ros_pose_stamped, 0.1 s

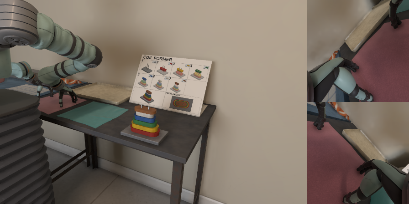R 429 49 13, 0 0 -100, 100 -4 0, 69, tips 12 -2 104, 18 81 105, 3 80 105. L 433 239 14, 0 0 -100, -100 3 0, 70, tips 13 3 105, 18 -80 106, 4 -80 106. Base. Camera -290 -825 407, 85 41 -34, 45 -89 3
right_pose: {position: {x: 0.4286, y: 0.0489, z: 0.0126}, orientation: {x: 0.720, y: 0.694, z: 0.000, w: 0.003}}
right_gripper: {position: 0.0694}
right_thumb: {thumb_x: 0.0123, thumb_y: -0.0016, thumb_z: 0.1042}
right_index: {index_x: 0.0180, index_y: 0.0806, index_z: 0.1054}
right_middle: {middle_x: 0.0030, middle_y: 0.0803, middle_z: 0.1051}
left_pose: {position: {x: 0.4333, y: 0.2389, z: 0.0137}, orientation: {x: -0.698, y: 0.716, z: -0.001, w: 0.001}}
left_gripper: {position: 0.0701}
left_thumb: {thumb_x: 0.0126, thumb_y: 0.0025, thumb_z: 0.1047}
left_index: {index_x: 0.0179, index_y: -0.0801, index_z: 0.1058}
left_middle: {middle_x: 0.0036, middle_y: -0.0803, middle_z: 0.1055}
base: {forward: 0.0000, left: 0.0000, turn_left: 0.000}

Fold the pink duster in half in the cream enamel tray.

right_pose: {position: {x: 0.4282, y: 0.0491, z: 0.0112}, orientation: {x: 0.720, y: 0.694, z: 0.001, w: 0.002}}
right_gripper: {position: 0.0691}
right_thumb: {thumb_x: 0.0124, thumb_y: -0.0014, thumb_z: 0.1042}
right_index: {index_x: 0.0179, index_y: 0.0799, index_z: 0.1052}
right_middle: {middle_x: 0.0031, middle_y: 0.0803, middle_z: 0.1049}
left_pose: {position: {x: 0.4334, y: 0.2390, z: 0.0118}, orientation: {x: -0.698, y: 0.716, z: -0.002, w: 0.002}}
left_gripper: {position: 0.0702}
left_thumb: {thumb_x: 0.0127, thumb_y: 0.0024, thumb_z: 0.1047}
left_index: {index_x: 0.0179, index_y: -0.0803, index_z: 0.1058}
left_middle: {middle_x: 0.0037, middle_y: -0.0805, middle_z: 0.1055}
base: {forward: 0.0000, left: 0.0001, turn_left: 0.000}
